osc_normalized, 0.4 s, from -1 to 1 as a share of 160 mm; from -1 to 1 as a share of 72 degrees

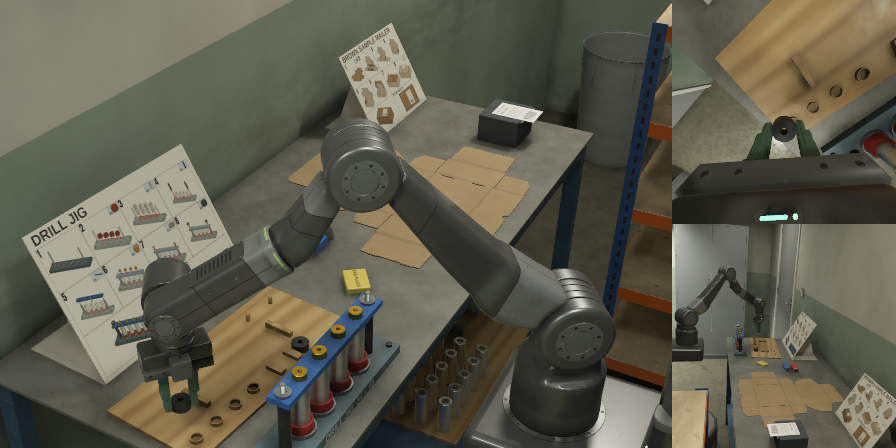R 599 291 84, 0 0 -100, -63 -78 0, 33. Base. Camera -183 1198 1147, 41 -75 -53, -88 -48 0

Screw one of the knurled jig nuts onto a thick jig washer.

[-0.496, -0.129, 0.375, 0.001, -0.001, 0.526, 0.64, 0.000, 0.000, 0.000]
